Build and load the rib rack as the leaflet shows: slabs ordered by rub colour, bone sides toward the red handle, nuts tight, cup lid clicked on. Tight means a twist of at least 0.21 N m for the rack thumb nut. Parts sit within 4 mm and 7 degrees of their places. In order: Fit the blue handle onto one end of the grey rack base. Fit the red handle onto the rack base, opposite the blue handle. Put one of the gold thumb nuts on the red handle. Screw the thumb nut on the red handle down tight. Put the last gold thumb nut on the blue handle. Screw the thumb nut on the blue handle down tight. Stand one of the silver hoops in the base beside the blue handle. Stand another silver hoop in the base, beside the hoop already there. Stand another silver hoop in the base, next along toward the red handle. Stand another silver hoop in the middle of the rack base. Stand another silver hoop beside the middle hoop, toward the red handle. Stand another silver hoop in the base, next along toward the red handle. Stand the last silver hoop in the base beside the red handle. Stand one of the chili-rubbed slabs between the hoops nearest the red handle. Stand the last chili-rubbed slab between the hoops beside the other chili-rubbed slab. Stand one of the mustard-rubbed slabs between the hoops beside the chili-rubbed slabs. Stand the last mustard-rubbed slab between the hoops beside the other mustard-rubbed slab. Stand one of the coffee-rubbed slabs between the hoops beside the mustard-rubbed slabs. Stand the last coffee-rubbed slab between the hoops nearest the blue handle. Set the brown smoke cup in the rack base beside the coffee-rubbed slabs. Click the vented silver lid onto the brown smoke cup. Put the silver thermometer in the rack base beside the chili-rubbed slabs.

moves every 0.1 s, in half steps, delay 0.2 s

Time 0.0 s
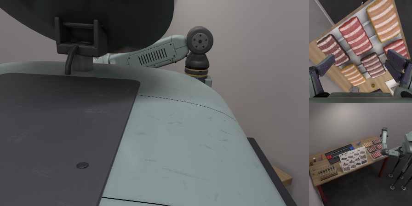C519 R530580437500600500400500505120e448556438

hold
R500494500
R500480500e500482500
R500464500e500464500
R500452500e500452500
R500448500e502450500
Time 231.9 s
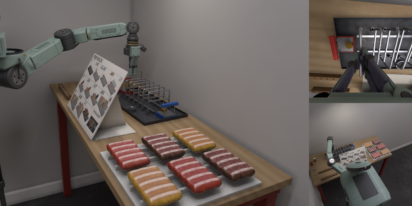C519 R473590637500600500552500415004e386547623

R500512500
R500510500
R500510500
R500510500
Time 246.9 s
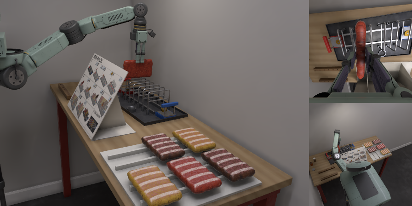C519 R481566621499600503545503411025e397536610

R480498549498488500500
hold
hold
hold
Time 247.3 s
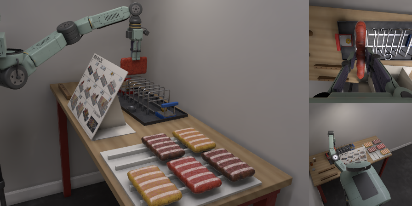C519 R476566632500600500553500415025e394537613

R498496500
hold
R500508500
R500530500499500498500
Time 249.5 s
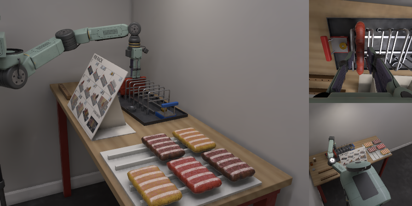C519 R476591632501600500553500415035e388547622

R500500500
hold
hold
hold
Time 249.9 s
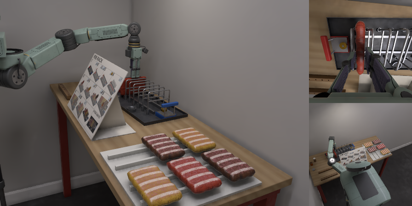C519 R476591632501600500553500415025e388547622

R501484496501504502500
R503454488503510503500
R510440467506520501507
R517450438508528502500
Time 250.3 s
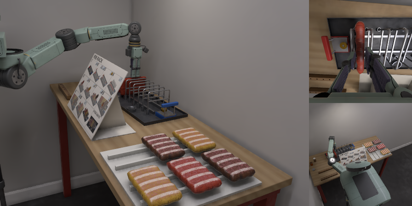C519 R477585630499600501548501413025e389545620

R525474415509530504510
R530492402509530504500
R532504395507528504513
R532508395508528502500
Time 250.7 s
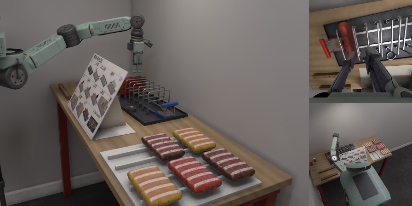C519 R481580615498600507531507405025e395541614

R531510397508526502514
R532510393508526502500
R530510394508526500500
R527510398508526500503
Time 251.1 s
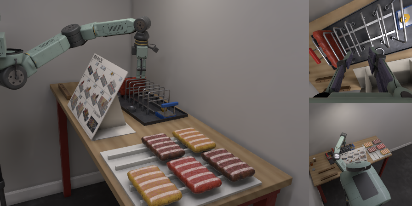C519 R488582592498599514511514402042e404540606

R526510393506526499506
R522510392506524499500
R518510391506522499500
R516510391506522499500
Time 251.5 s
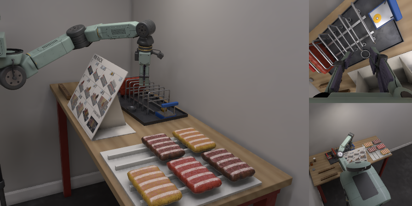C519 R494584570501598519493519402048e412540596

R513510394507522498505
R512510394507520498500
R509508389507520498504
R508510391505522497500
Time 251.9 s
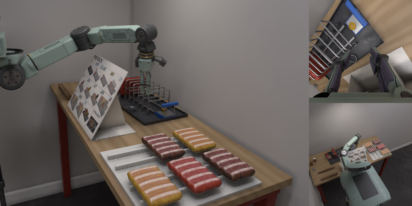C519 R497586547506597524478525406053e420540584

R506510392507526498504
R503510394507530496500
R501510387509532496505
R500510389510532494500
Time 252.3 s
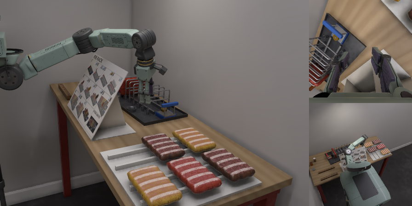C519 R498588524512595528461530413059e426541569

R500510391508532494505
R500510391508532494500
R499508393508532494504
R496508390506530493500
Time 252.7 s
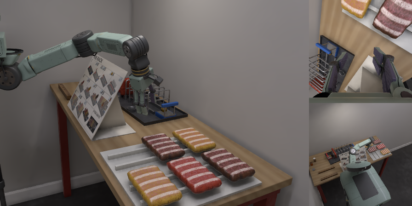C519 R498591498524592530442538428068e429542553

R494510389506530493504
R496510390506530493500
R496510392504528493504
R494510391504528491500
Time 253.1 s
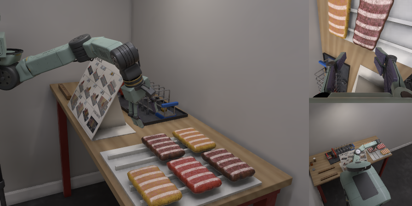C519 R497592477533590529431543442074e429544536

R491508395504526491500
R491508403504524493500
R496506431501518494500
R499502469
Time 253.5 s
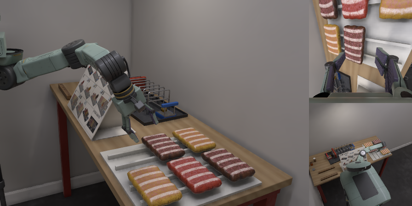C519 R495594455542587525424549458078e426548519

R501500496498502500503
hold
R500500500500500500500
hold
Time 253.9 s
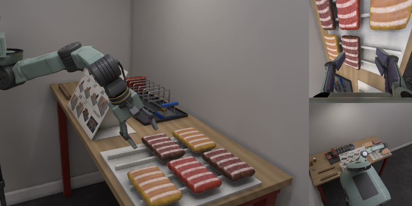C519 R495595451544587523423550461081e426549517

hold
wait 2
B501496500
B504489500
B507480500
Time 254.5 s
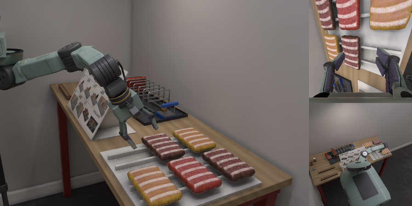C519 R495594451544587523423550461081e426549516

B509473501
B511467501
B513463501
B514461500
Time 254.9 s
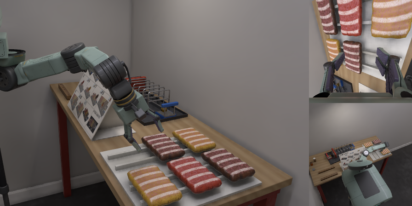C519 R502595444544587523423550461081e434549508

B513462501
B513463501
B512466501
B510471500
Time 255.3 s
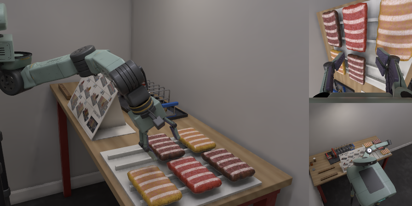C519 R514595432544587523423550460081e446549496

B508477500
B505485500
B502493500
hold
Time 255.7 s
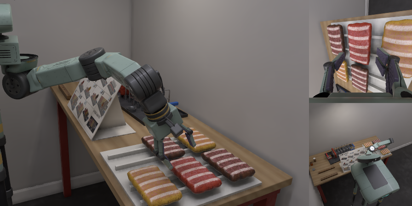C519 R523595424544587523423550460081e453549488

hold
hold
hold
hold
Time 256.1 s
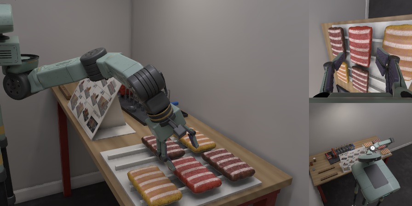C519 R523595423544587523423550460081e453549488

R501516504
R501532511
R501538513500498500500
R500532510
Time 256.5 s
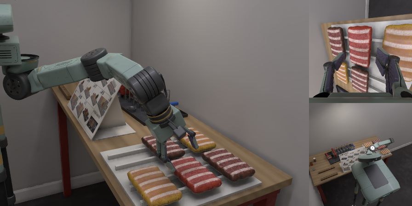C519 R524598424544587523423550460081e454550490

R499518504
R501506502
hold
R500500500
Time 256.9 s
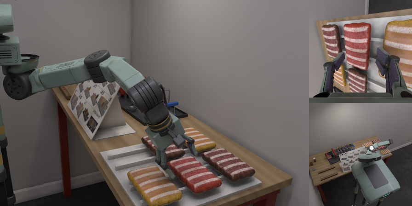C519 R524602425544587523423550460081e456551492

R500502500
R509514504
R518528511
R521536514
R522536512
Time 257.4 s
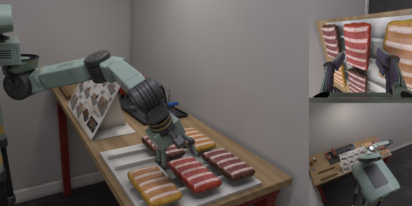C519 R525604426544587523423550460081e456553492

R520530511
R516524510
R517520508
R515516506
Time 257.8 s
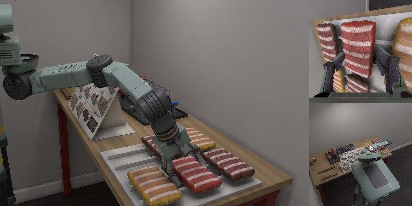C519 R530612429544587524423550460081e457556493

R507508504
R503502503
hold
R502500500500500500460
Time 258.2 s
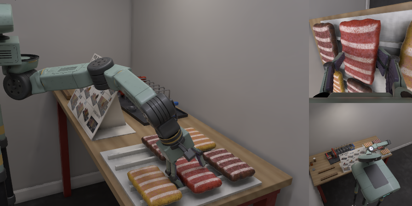C519 R531614430544587523423550460081e458558493

R500500500500500500460
R500500500500500498460
R500500500500500498460
R500500500500500500460
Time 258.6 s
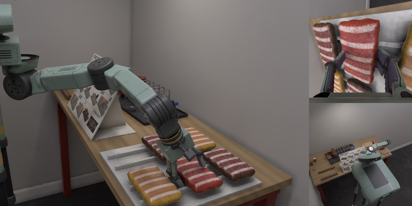C519 R532614430544587523423550460068e458558493

R500502500500500502490
R502504500500500502490
R502508500499502504490
R501508502497502503490
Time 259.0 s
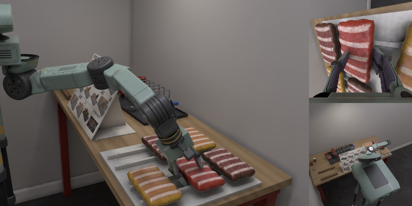C519 R531613429546586524424551460058e458557492

R500510502497500503490
R502512500499500506490
R500514500498500508490
R500514500496500507490
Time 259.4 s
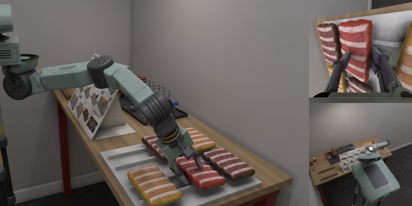C519 R531612430547585524425553460052e458557493

R502516500496500507490
R502518500496500507490
R502518500496500507490
hold
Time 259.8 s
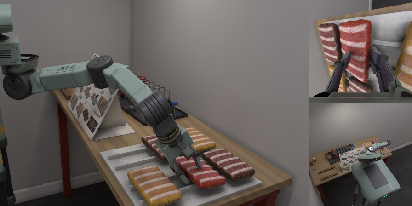C519 R531611429547585524425553460049e458556493

hold
R502514500
R502510500
R502506500
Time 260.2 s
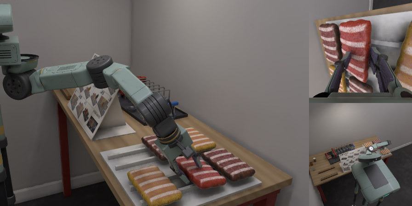C519 R531611429548584525426554460048e457556493

R500504500
R500502500499500506490
R500498500
R500492500
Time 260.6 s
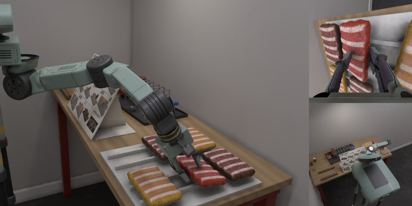C519 R531610429547585524425553460045e457556493

R500488500499500504490
R500482500500500502490
R498476500500500502490
R498468500500500502490
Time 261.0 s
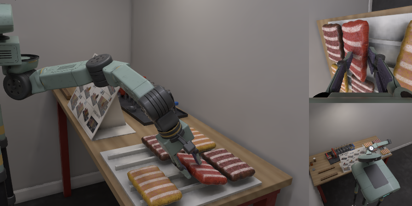C519 R532606430547585524425553460037e457554492

R499456498500500502490
R498452500500500500490
R498452500500500498490
R500446500500500498493
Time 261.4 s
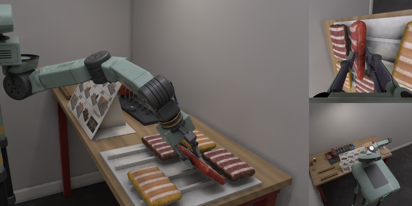C519 R531599429547585525425553460027e455551491

R500438500
R496418507498490501500
R495402521497480503492
R487402544497474505500
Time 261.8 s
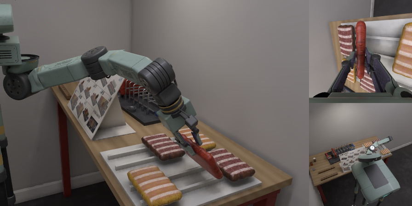C519 R531583431544586526426551456025e453546488

R481414569497472505500
R480434590494470507500
R474452603492466508500
R471470610492466508500
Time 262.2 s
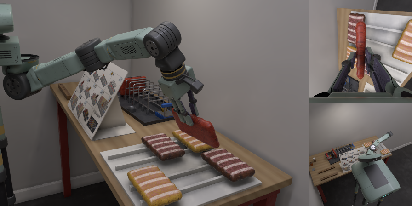C519 R528568443536589530433547442025e450538491

R470480612494468507500
R472490613494472507500
R474494605495476505500
R481498567497484503500
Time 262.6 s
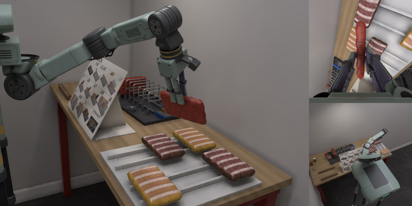C519 R522563466524592531446539425025e452532514

R491498527
hold
hold
hold
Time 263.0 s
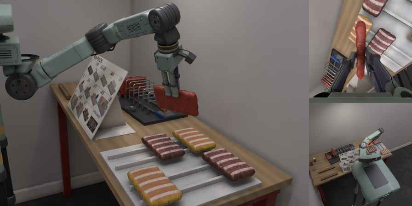C519 R520563475520593531451537421025e451531522

hold
R498498500
hold
R500498502
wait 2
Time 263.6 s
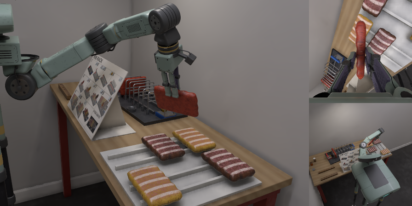C519 R519563475520593531451537421025e451531522

hold
R486496546498490501500
R475496591495480503500
R471494616493476502500
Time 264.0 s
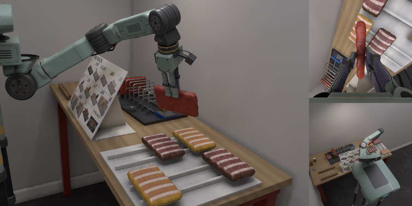C519 R519564478519593531453537420025e450530525

R469496616493476504500
R470496614493474504500
R470494612493474504500
R470494614493474504500
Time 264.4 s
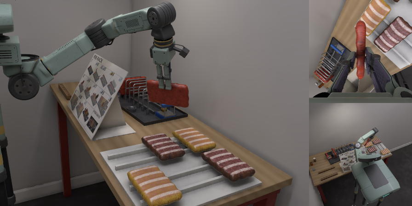C519 R513563502512595528467531411025e444528547

R470494612493476502500
R472496615493476502500
R472496613493476502500
R470496614493474502500
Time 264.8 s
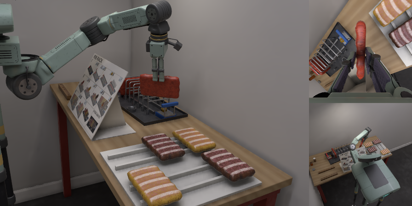C519 R507563525506597524483525405025e434527564

R471496610493474502500
R472496613494476500500
R473496609494476500500
R473496609492476500500
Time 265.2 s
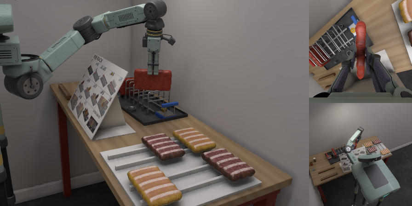C519 R501563549501598519500519402025e423529577

R473496609492476500500
R472496613492476498500
R471496610494476499500
R471496610494476499500
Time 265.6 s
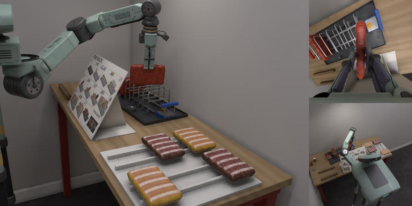C519 R495562573498599512518512402025e413531586

R472496611492476498500
R472496611492476498500
R472496613492474498500
R472496611495476497500
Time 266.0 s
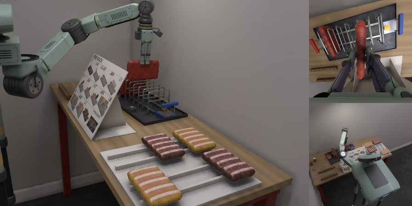C519 R489562596498600506535506407025e406533591

R474498603495478497500
R479512583497482497500
R486526558499486498500
R492522531
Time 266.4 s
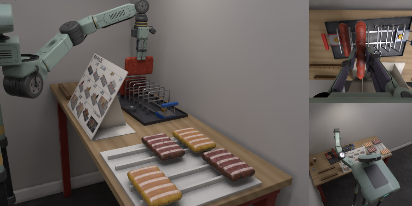C519 R483563618500600500550501413025e404536594

hold
hold
R500496498500500500500
R500502500
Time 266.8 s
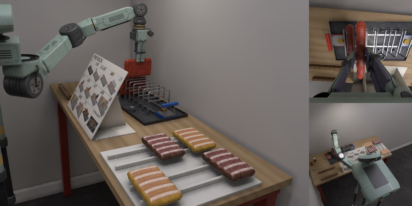C519 R483566622500600501553500415025e402538595

R500520498
R500542498
R500562500
R500574500
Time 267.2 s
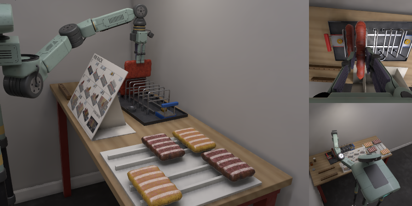C519 R483571622500600501553500415025e401540597

R500576500
R500564498
R498548500
R498528500
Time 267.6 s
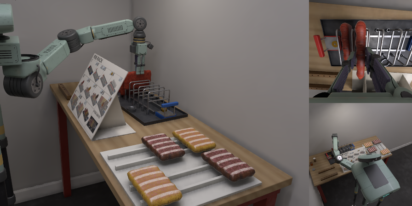C519 R483587622500600501553500415025e397547601

R500510500
hold
hold
hold
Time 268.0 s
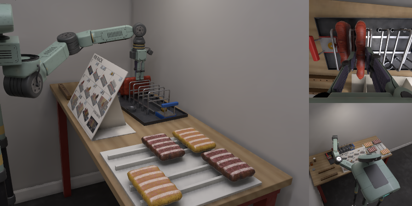C519 R483591622500600500553500415025e396549602

hold
hold
R499496498
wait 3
R500498500500500500510
hold
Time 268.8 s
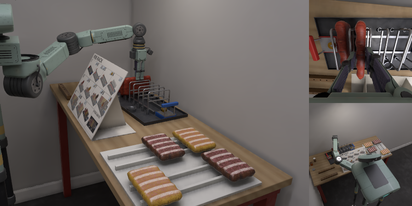C519 R483591622500600500553500415025e396549602

hold
hold
hold
R500502500500500500490
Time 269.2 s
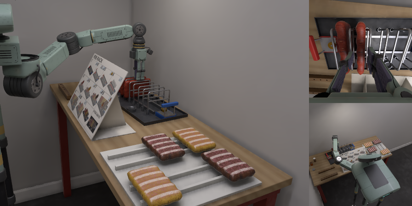C519 R483591622500600500553500415035e396549602

hold
hold
hold
hold
